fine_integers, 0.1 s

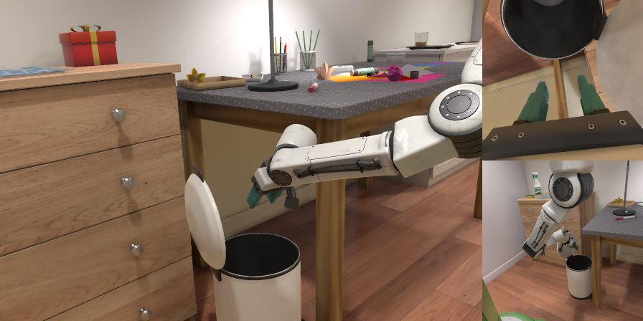R 585 503 522, 60 26 -75, -39 92 0, 49. Camera -390 649 919, 95 -10 -28, -12 -99 -5
58514,50287,52241,-4890,23839,1851,4886

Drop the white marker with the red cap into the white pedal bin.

58916,50477,57975,-4482,23831,1647,4886
